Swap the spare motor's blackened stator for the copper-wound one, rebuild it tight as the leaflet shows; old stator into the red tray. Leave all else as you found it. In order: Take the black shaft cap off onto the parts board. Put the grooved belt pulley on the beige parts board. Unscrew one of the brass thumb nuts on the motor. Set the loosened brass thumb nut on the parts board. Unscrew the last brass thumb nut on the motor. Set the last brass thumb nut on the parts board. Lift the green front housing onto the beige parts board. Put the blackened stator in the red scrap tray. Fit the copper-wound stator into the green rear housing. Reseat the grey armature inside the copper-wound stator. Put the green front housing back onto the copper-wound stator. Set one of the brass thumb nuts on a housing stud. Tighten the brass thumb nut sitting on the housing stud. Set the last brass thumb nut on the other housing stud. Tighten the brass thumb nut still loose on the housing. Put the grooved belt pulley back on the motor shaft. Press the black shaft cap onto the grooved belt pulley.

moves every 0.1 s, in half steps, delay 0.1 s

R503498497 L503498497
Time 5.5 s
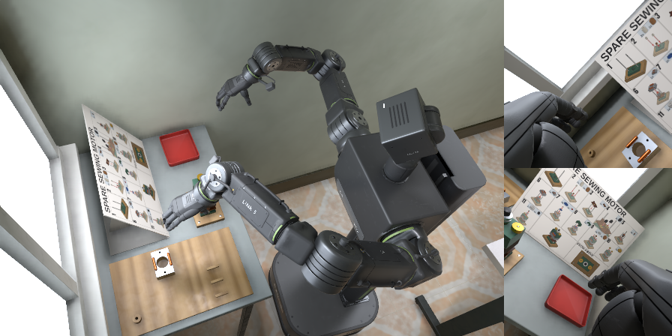C556 R504737467500600500403500474081t513490603i518589604m503590605r489590602l476588586e585726507 L476728360500600500597500526080t513510603i518411604m503410605r489410602l476412586e554677313

R503496497 L504496499
R503488497e500490500 L504488499e499492501
R503478500e500480500 L503478500e499482501
R503466500e500466500 L501466499e497468503
R503454500e500454500 L503456497e497458503
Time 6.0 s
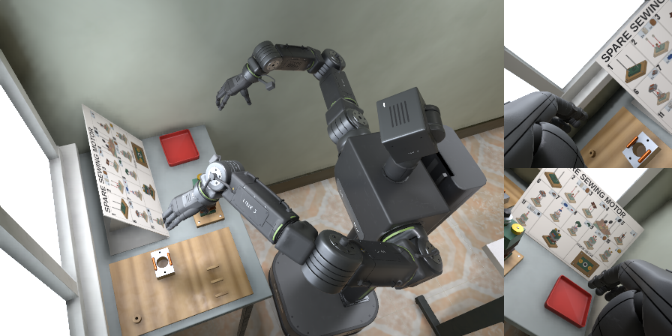C556 R504736467500600500403500474081t513490603i518589604m503590605r489590602l476588586e585725507 L476726360500600500597500526080t513510603i518411604m503410605r489410602l476412586e554676313

R504444499e497446500 L503444497e500450503
R503434497e494444500 L504434499e500446503
R503432497e494444500 L504432499e500444503
R501436499e494444500 L504438499e500444503
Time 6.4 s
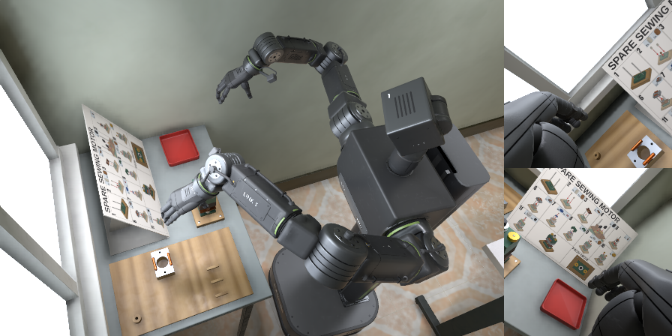C556 R504727467500600500403500474081t513490603i518589604m503590605r489590602l476588586e585717507 L476718360500600500597500526080t513510603i518411604m503410605r489410602l476412586e554668313

R503442500e497444500 L503442497e499446501
R503444500e500444500 L501444499e497448503
R504444499e500444500 L501444499e497446503
R503442497e500442500 L504442499e497444503
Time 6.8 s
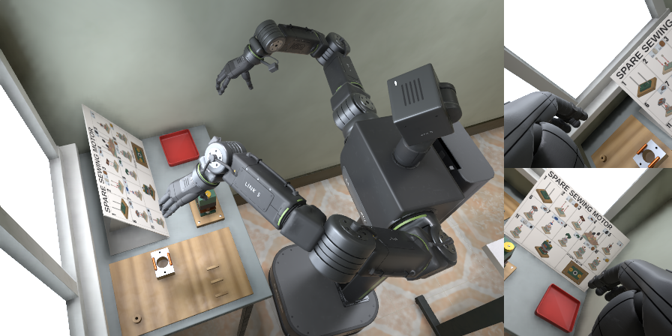C556 R504716467500600500403500474081t513490603i518589604m503590605r489590602l476588586e584705507 L476707360500600500597500526080t513510603i518411604m503410605r489410602l476412586e554657313

R503440497e500442500 L504442499e499444501
R503440497e497440500 L504440499e499444501
R504442499e500442500 L503442497e499446501
R504442499e500444500 L503442497e499446501
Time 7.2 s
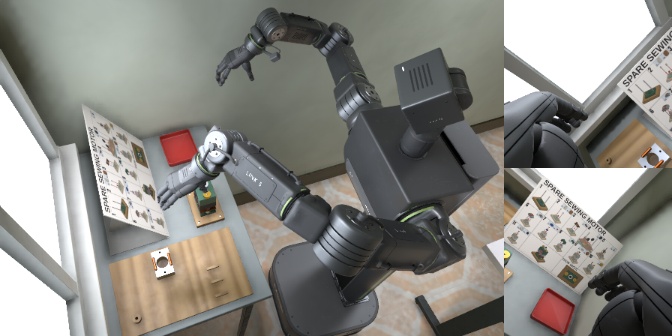C556 R504708467500600500403500474081t513490603i518589604m503590605r489590602l476588586e584698507 L476699360500600500597500526080t513510603i518411604m503410605r489410602l476412586e554649313

R503442500e500444500 L503442497e500446503
R501444499e497446500 L504444499e499448504
R501446499e497448500 L504448499e497450503
R503446497e499448499 L504448499e497450503
